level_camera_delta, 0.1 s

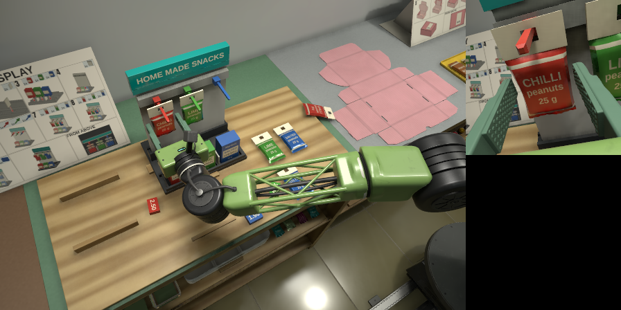R -144 590 505, -50 0 87, 87 -1 50, 65. Base. Camera 806, 4 82 57, 100 -5 0

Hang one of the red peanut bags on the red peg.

R500500500500500500509 B500500500
